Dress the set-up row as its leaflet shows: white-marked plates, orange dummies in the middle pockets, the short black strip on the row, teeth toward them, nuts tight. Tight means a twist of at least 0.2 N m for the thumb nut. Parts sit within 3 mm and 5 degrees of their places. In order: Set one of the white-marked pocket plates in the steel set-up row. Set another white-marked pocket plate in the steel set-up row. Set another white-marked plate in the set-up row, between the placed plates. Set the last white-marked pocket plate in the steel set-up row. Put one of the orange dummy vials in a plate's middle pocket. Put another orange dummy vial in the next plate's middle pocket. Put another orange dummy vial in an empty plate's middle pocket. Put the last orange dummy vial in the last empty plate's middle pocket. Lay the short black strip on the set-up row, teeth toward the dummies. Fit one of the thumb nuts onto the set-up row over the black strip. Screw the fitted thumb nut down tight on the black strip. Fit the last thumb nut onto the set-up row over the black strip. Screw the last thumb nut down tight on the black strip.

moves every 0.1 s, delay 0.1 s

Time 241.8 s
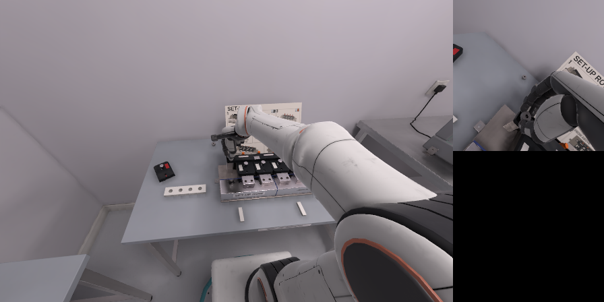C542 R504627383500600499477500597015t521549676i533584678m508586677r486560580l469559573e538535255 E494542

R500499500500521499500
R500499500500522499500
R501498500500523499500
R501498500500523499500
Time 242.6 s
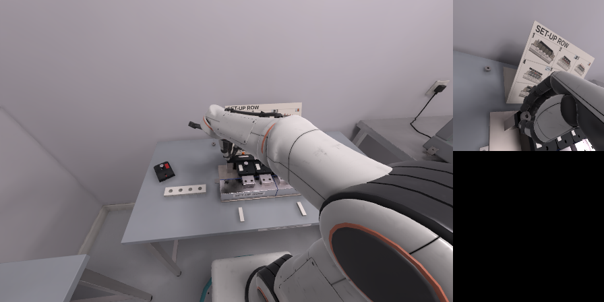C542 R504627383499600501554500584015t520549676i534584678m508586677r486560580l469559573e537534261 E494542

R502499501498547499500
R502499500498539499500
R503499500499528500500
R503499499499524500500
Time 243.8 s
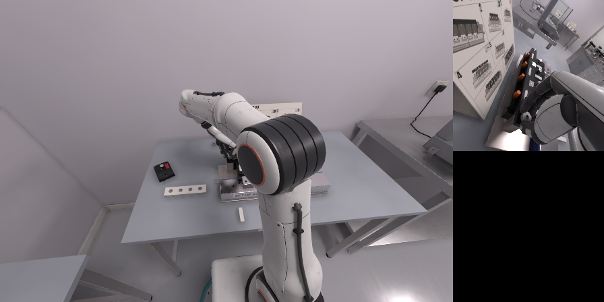C542 R504627384501600501599500488015t517548676i533582677m509586677r486560580l469559573e519541292 E494542

R503499497499507500500t509530489
R503499497499507500500
R503498497499506501500
R503498497499504501500
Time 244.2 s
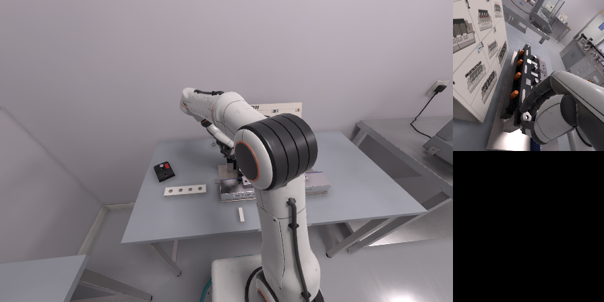C542 R504627384501600501598500479015t517548676i533582677m509586677r485561579l469559573e518542295 E494542

R503499497499503500500
hold
hold
R502498497t508523492i498492497m500490496
R501497498t503508498i499497499m500497499
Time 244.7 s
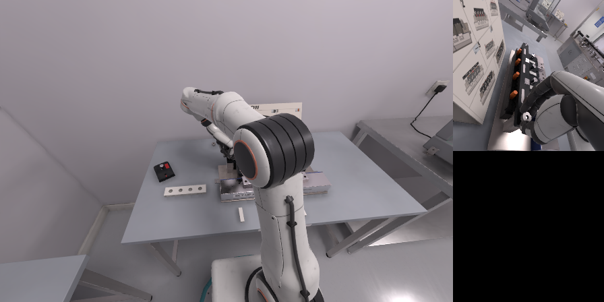C542 R504627384501600501597499476015t518548676i533582677m509586677r485561579l469559573e518543296 E494542

Rt500499500i500501500m500501500
R501498498499499501500t499499500i500501500
R501498498499489501500t500499500i500502500m500501500
R501499498500478501500t500498500i500502500m500502500
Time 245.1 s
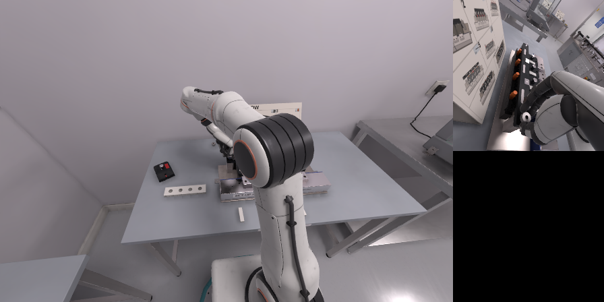C542 R504627384500600500598500478019t517545676i534584677m509588678r485561579l469559573e518543296 E494542

R500499497500467500500t501495500i500505500m500505500r500499502l500499502
R500499497500460500500t502495500i500506501m500505500r501496504l501498505
R500499498500456500500t503497500m500502500r500498508l500498504
R501499498501459501500t502500500r500499506l501498508
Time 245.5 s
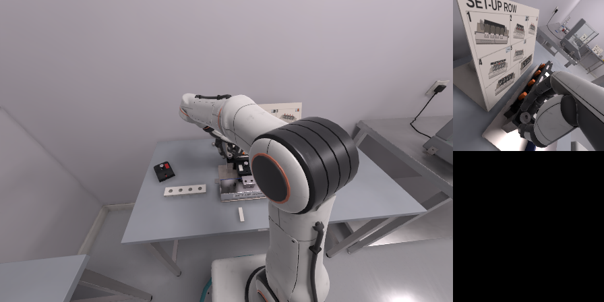C542 R504627384500600499595500530029t519540677i534590678m509593678r486558583l469557576e523538284 E494542

R500499497501474501500i500501500r500500504
R501499498501492500500t501501500r500500503l501499506
Ri500501500r500500503
Rr500500503
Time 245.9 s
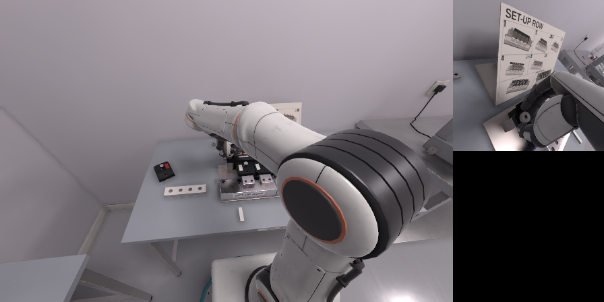C542 R504627383501600500581500558029t521541677i534591678m509592678r486558589l469556583e530535274 E494542

R500499499500500501500t500503500i500497500m500498500r500500504
R500500499t500505500i500495500m500495500
Ri500494500r500500502
Rt500504500i500494500m500495500
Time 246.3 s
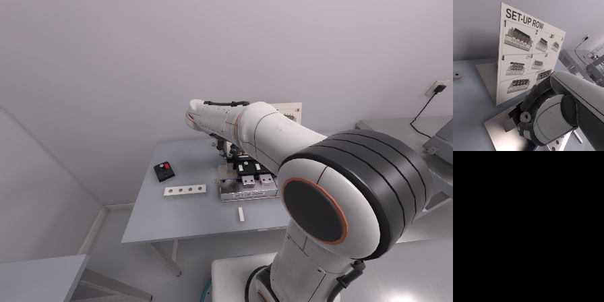C542 R504627383500600500581500558022t521545677i534588678m509589678r486557593l470556584e530535273 E494542

R500500499t500504500i500494500m501500500
Rt501500500i500499500m500499500
Rt501511497i499495498m500494498r500500498l501500499
Rt502522492i497489495m499488495r500500496l501500496
R501500499500501500500t503530489i497485494m499485493r500500496
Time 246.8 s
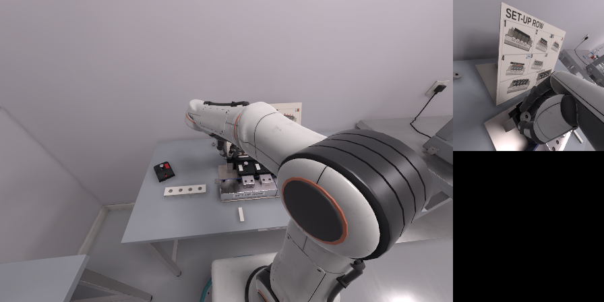C542 R504627383500600500581500558018t521547677i534585679m509588678r486557593l470556584e530535273 E494542

R500500499500508500500t503528489r500500496l501501496
R499499498500515500500t503528490i497485495m499485494r500500496l501501496
R498499498500517500500r500501496
R497499498500518500500r500501496l500501497
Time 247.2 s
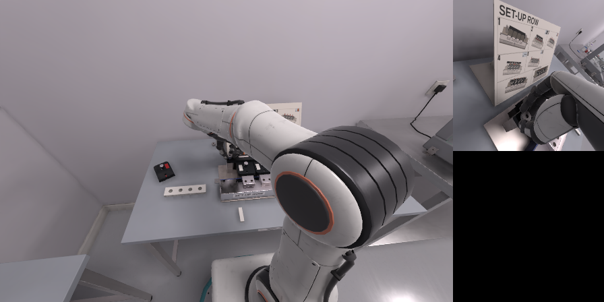C542 R504627383500600500588500548015t521549676i534584678m508587678r486557588l470556579e528536276 E494542

R498499498499518500500i497484494m500483493r500501496l500501497
R499500499499518501500
R499500498499518501500t507525491m500481492r499501496l500501497
R499499498499517500500
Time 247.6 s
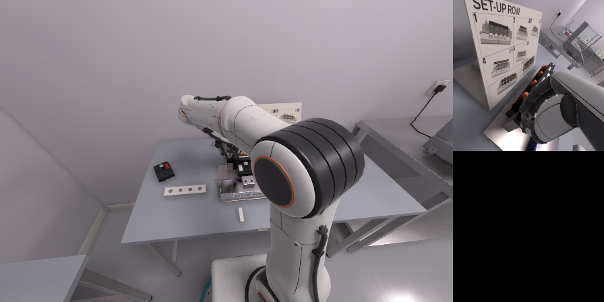C542 R503627383500600501597500523013t518551675i535583678m509589679r486558583l470558575e523538284 E494542

R499499498499515500500
R499499498500512501500t510525491i496487495m498480491r500502499l500501499
R499500498500511501500
R499500498499511501500
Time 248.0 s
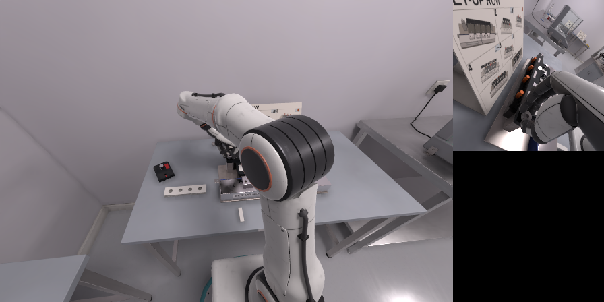C542 R503627384501600501600499502013t517551675i535582677m509589679r486559580l469559573e520540290 E494542

R499499498499509501500
R499499497500508501500
R499499497500508501500t512525491i496487495m500479490r499501499
R499499497499508500500
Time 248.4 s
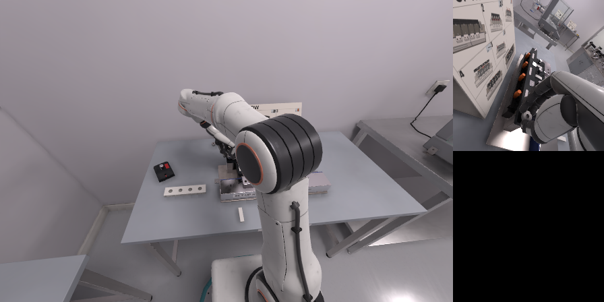C542 R503627384500600501599500489013t517551675i535582677m508589679r486560580l469559572e518542293 E494542

R499499497499507500500
R499499497500506501500
R499499497500506501500
R499499497500506501500t513525491m498478490
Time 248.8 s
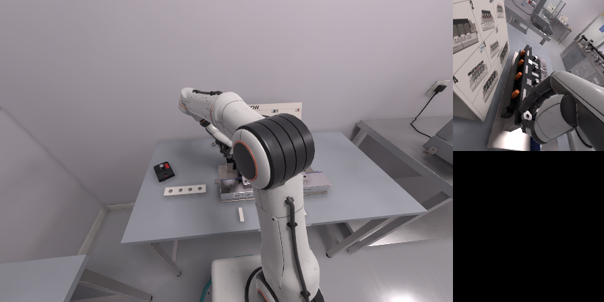C542 R503627384501600500598499480013t517551675i535582677m510590679r485561579l469559572e518543296 E494542

hold
hold
R498499496t503523491
Rt498519493m499478490
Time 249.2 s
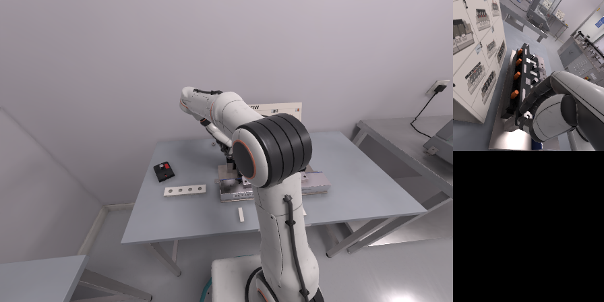C542 R504627384501600501597500476008t529555675i534580677m509589678r485561579l469559572e517543297 E494542

Rt493516494i497489496m499477490
hold
Rt492516493m500477489
hold
Rt491516493i498490496
Rt491496499i500506500m500498498
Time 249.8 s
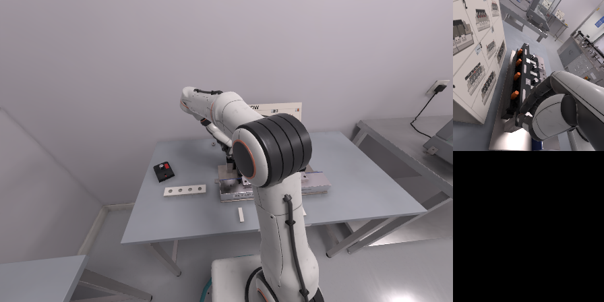C542 R504627385501600501597500476005t531557674i533578677m509588678r485561579l469559572e517543297 E494542

Rt490488500i499506500m500507500
Rt490487500i498506500
Rt493484501i498506500m499507500
Rt499498500i498506499m499501500
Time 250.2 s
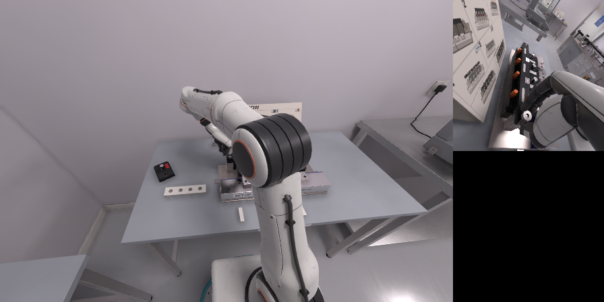C542 R503627384500600501597500475025t522545674i533588678m509595678r485561579l469559572e517543297 E494542

Rt500506500i500506499m500497500
Rt501510499i502506499
Rt500507500i504505499m501497500
Ri503502499m500498500
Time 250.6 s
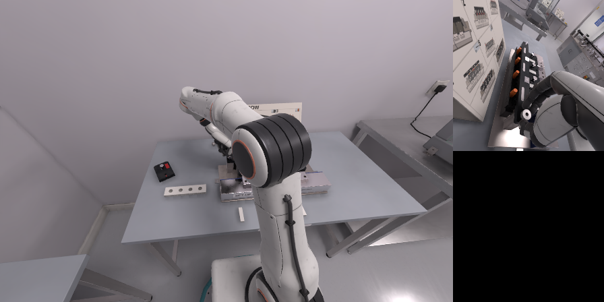C542 R503627384500600500597500475025t522549674i533596676m509593678r485561579l469559572e517543297 E494542

Ri501498499m500497500
Ri499497500m499497500
Rt502501500m499496500
Rt505501499m499496499
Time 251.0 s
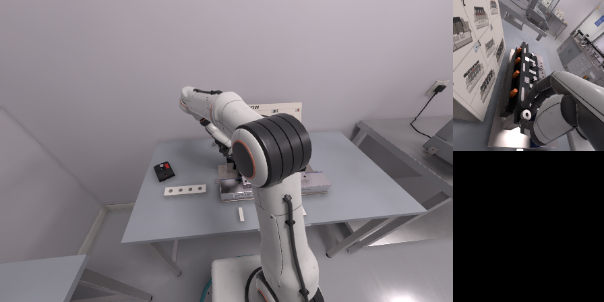C542 R503627384500600500597500475022t522550674i534595676m509592679r485561579l469559572e517543297 E494542

Rt501493502i499504502m500499499r500496514l501496512
R503499499t498491502i500501502m501499499
R504498499500499500500t496491503
R504498499500490500500i500497501
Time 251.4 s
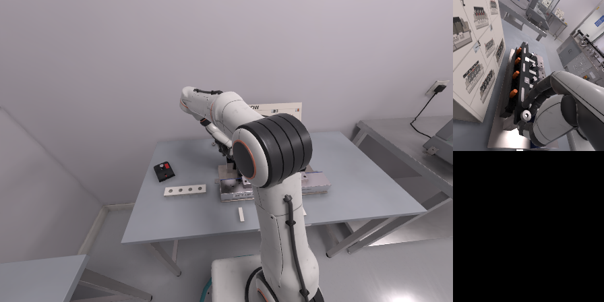C542 R503627384500600500597500475029t523544676i534597678m509591678r486557592l469555583e517543297 E494542

R502498499500479500500i500496501
R501498498500468500500i500496500m500501500
R500498497500460500500
R500499497501457500500
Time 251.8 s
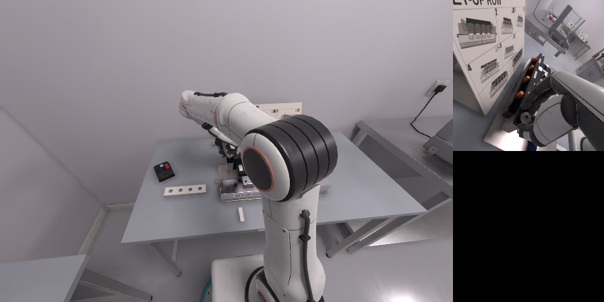C542 R504627384500600499599500513030t521540677i534593678m509591678r485557593l469555584e521540289 E494542

R500499498501458500500
R500498498501472500500
R501498498
R501499499501499501500
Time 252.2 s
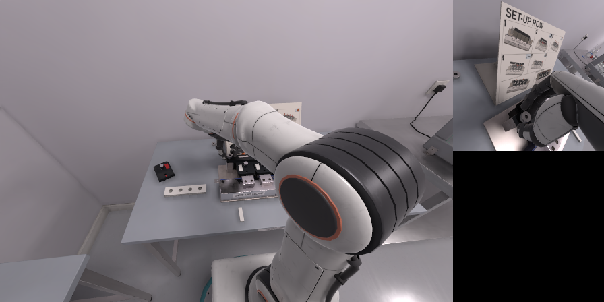C542 R504627383500600499581500558030t521540677i534592678m509591678r485557593l469555584e529535274 E494542

hold
hold
R501500499t500504500i500498500m500497500
R501501500t500507500i500495500m500495500
R501501500m500495500
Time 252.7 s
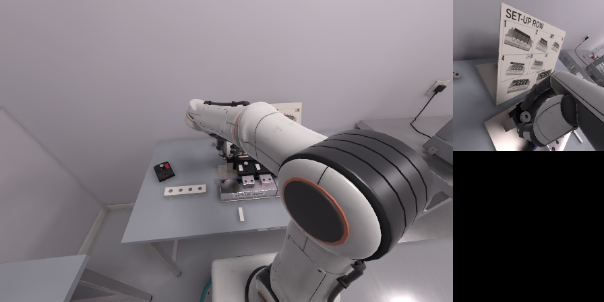C542 R504627383500600500581500558029t521541677i534592678m509591678r485557593l469555584e530535273 E494542

Rt500506500i500495500m500495500
Rt500501500i500495500m500500499
Rt500501499i500495500m500501499
Rt500508498i499498499m500496498
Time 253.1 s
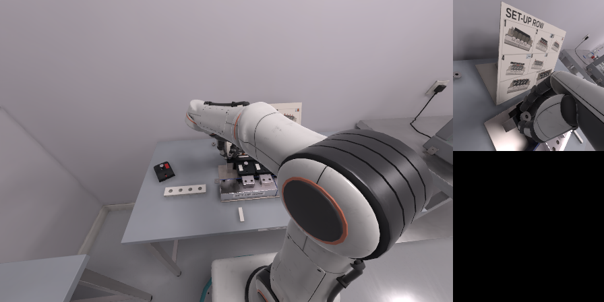C542 R504627383500600500581500558019t521546678i534586678m509587679r485557593l469555584e530535273 E494542

R501500499500501500500t501519494i498494497m499490497r500501497l501501497
R500499499500508500500t502525492i498491496m499487496r500500496l501501496
R499499498500515500500i498490497r500500496
R498499498500517500500t503522493r500500496l501501496
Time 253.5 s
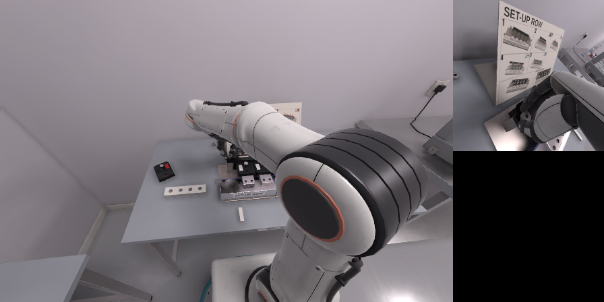C542 R504627383500600500584500554016t521549676i534585678m509587678r486557591l470556582e529535275 E494542

R498499499500518500500r500501496
R498499499499518500500t505523492i497488496m499484494r500501496l501501497
R498499499499518500500t507526490i497487495m499482492r500501496l500501497
R499499499499518500500t509529489i497486495m499480491r500501496l500501497
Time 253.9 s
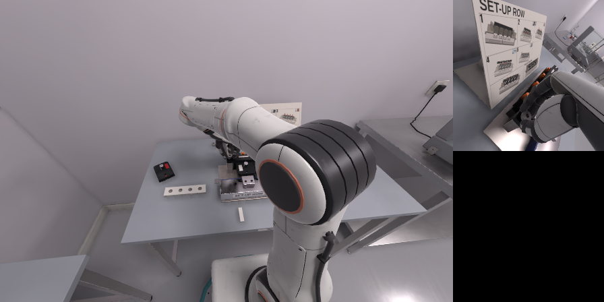C542 R503627383500600501595500530015t517550676i534585678m509589679r486558586l470557578e524537282 E494542

R499499499500517501500r500501496l500501497
R499499499500515501500t511528490i497486495r500501497l500501497
R500499499499513501500t512528490r500501497
R500499499499511501500
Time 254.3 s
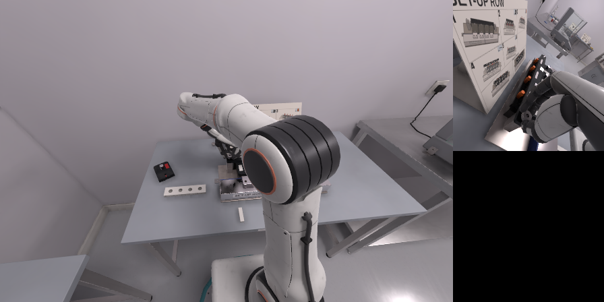C542 R503627384500600501600499506014t515551676i534583678m509589679r486559581l469559574e520540289 E494542

R499499498499510501500t512528489m499479490r499502499
R499499498500509500500
R499499498500508500500
R500499498500507501500
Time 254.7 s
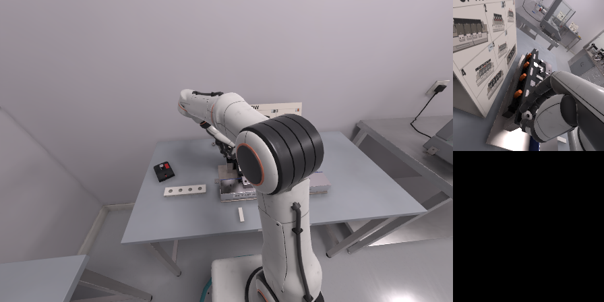C542 R503627384501600500600500491013t519552676i534582677m509590679r486560580l469559573e518542293 E494542

R500499498499508501500
R500499497499507501500t510527490m499476489r500501499
R500499497500506501500
R499499497500506501500
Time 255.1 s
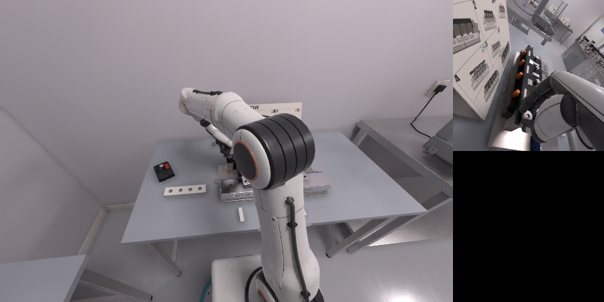C542 R503627384500600500598500482013t518552676i534582677m509590679r485561580l469559573e518543296 E494542

R499499497500506500500t512527490i497489496
hold
Rt504525490
hold
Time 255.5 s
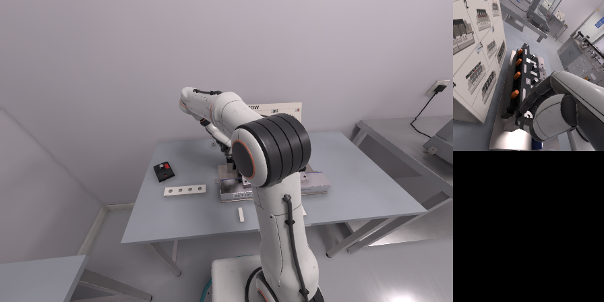C542 R503627384501600501597499476010t526554676i534580677m509590679r486561579l469559572e517544297 E494542

Rt500524491i497491496m499476489
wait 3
Rt499524491
hold
Rt496501498i500506500m500498499
Rt496489499m500504500
Rt497490499i499506500m500505500
Rt498488499i498506499
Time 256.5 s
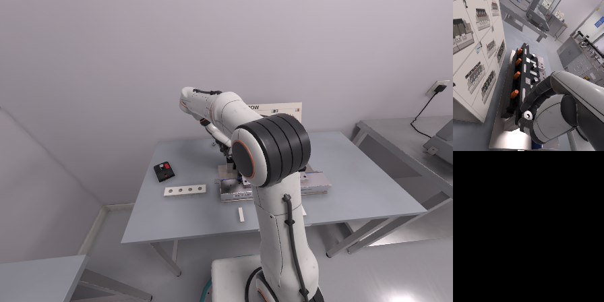C542 R503627384501600501597500476020t523549675i534587677m508593679r486561579l469559572e517544297 E494542

Rt499495501i498506500m501500500
Rt499501501i499506499m500497500
Rt499504501i502506499
Ri504505499
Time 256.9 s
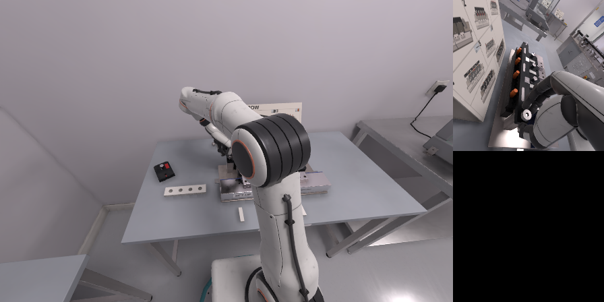C542 R503627384500600500597500475030t521542675i532594676m509594679r486561579l469559572e517544297 E494542

Rt500502500i503500500m500497500
Ri501498500m500495499
Ri499497500m500494499
Rm500494498
hold
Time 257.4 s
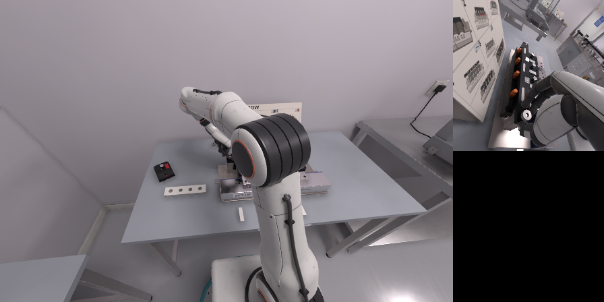C542 R503627384500600500597500475027t521545675i535595676m508591680r486561579l469559572e517544297 E494542

Rt500492501i499501502m501505498r500496514l502496512
R500498500t500487501i499506502m501512498
R500497500t500487501i499506502m500514498l501498510
R501494499i500505501m500508500l500500502
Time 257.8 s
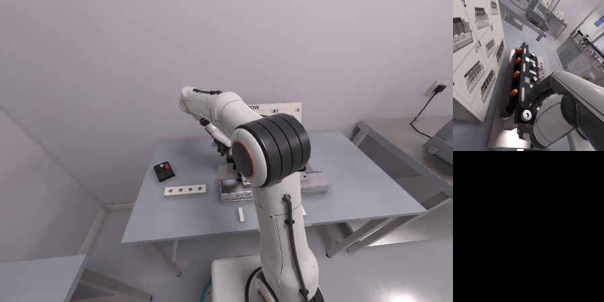C542 R503627384500600500597500475041t521536676i534598677m509599678r486557592l470555583e517544297 E494542

R501491499m500501500r500500501l500500501
R501484499m500498501
R501479499
R499484500500498500500m500499500
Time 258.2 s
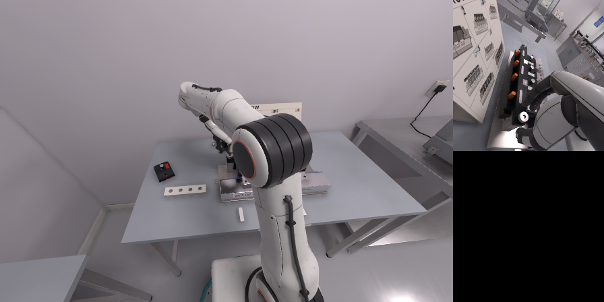C542 R503622384500600500597500475050t521531677i534602678m509603678r486557594l470555585e517543297 E494542

R495494502501496499500
R490500505503493497500
R485500507504489496500
R481500508506486495500
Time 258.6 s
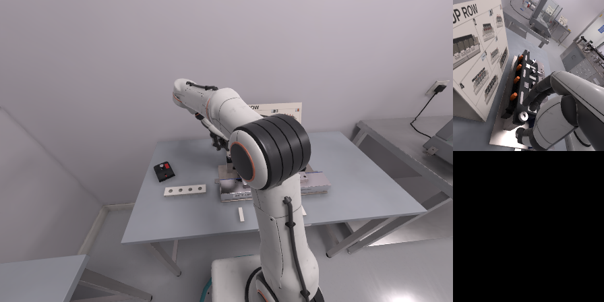C542 R499619386503600503599498484050t521531677i534602678m509602678r486557594l470555585e516543296 E494542

R479500509507484495500
R478501511507484496500
R478502513507483496500
R478505517506483496500
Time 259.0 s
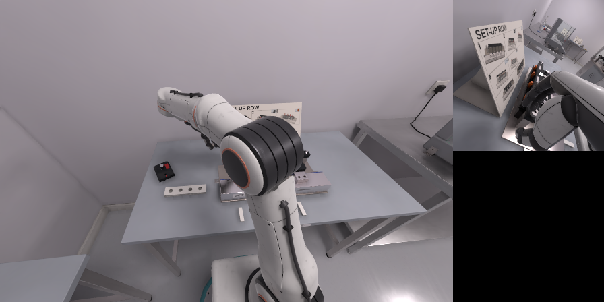C542 R490620392509599513599490507050t521531677i534602678m509602678r486557594l470555585e513543294 E494542

R478508523504483495500
R479514531502484494500
R480519537500484493500
R481521540499484492500
